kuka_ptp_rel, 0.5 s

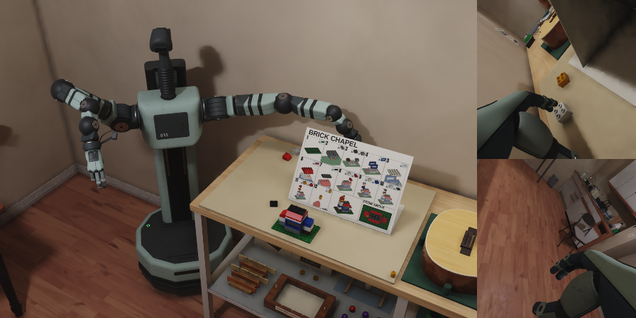R joints 160 44 40 104 57 -18 -39, 513 -269 223, 0 -1 -100, 100 8 0, 46, tips 13 10 104, 20 68 106, 5 69 106, -8 34 55. L joints 128 71 40 34 51 -7 -72, 424 778 65, 3 5 -100, -62 -78 -6, 81, tips 12 11 103, 20 -88 105, 5 -90 106, -8 -34 56. Torso joints 591. Base. Camera 2020 2 1335, -81 12 -58, 17 99 -2

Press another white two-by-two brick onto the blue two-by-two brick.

R: PTP_REL {A1 0.06, A2 0.09, A3 -0.03, A4 0.04, A5 0.02, A6 0.01, A7 -0.05}
R: GRIP(45.7)
L: PTP_REL {A1 0.15, A2 0.04, A3 0.00, A4 0.08, A5 0.07, A6 0.11, A7 -0.06}
SET_base({forward 23.8, left 28.9, turn_left 0.17})
